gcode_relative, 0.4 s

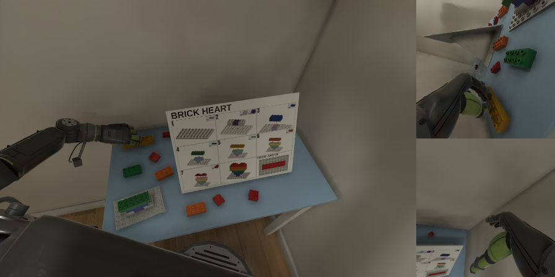R 584 -109 550, 0 0 -100, 100 0 0, 96, tips 15 -12 123, 21 106 124, 4 106 125, -13 107 122, -28 104 102. L 446 422 35, 52 -12 -84, -11 97 -20, 5, tips 13 -37 124, 24 -57 126, 6 -57 125, -10 -40 66, -22 -39 60. Base. Camera 94 21 651, 58 15 -80, 25 -97 0

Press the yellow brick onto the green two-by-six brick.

T1 G91 G1 X0.8 Y0.1 Z-0.3
T2 G91 G1 X-0.1 Y-0.5 Z23.9 A0.0 B0.0 C0.0 S6.8
T2 M100 (thumb) 1.0 0.3 0.0
